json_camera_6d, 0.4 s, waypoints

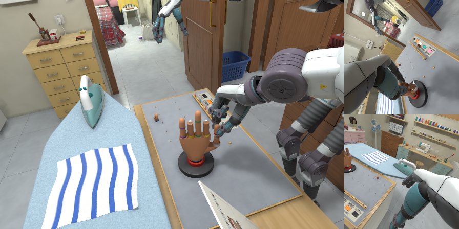R 3 -380 1021, 21 90 38, -89 34 -31, 119, tips 21 -14 152, 30 130 154, 6 130 154. L 133 36 620, -33 80 50, 32 59 -74, 3, tips 23 -41 153, 26 -72 155, 9 -56 78. Camera 573, -10 -80 -60
{"right": {"position": [0.003, -0.380, 1.021], "rotation": [0.409, 0.275, -0.870, -0.888, 0.340, -0.310], "gripper": 0.119, "thumb": [0.021, -0.014, 0.152], "index": [0.030, 0.130, 0.154], "middle": [0.006, 0.130, 0.154]}, "left": {"position": [0.133, 0.036, 0.620], "rotation": [0.888, 0.080, 0.453, 0.323, 0.592, -0.739], "gripper": 0.003, "thumb": [0.023, -0.041, 0.153], "index": [0.026, -0.072, 0.155], "middle": [0.009, -0.056, 0.078]}}

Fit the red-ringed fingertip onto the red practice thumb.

{"right": {"position": [0.003, -0.380, 1.021], "rotation": [0.409, 0.275, -0.870, -0.888, 0.340, -0.310], "gripper": 0.119, "thumb": [0.021, -0.013, 0.152], "index": [0.030, 0.130, 0.154], "middle": [0.006, 0.130, 0.155]}, "left": {"position": [0.132, 0.041, 0.623], "rotation": [0.885, 0.053, 0.462, 0.347, 0.586, -0.732], "gripper": 0.000, "thumb": [0.025, -0.063, 0.146], "index": [0.028, -0.049, 0.146], "middle": [0.009, -0.055, 0.079]}}
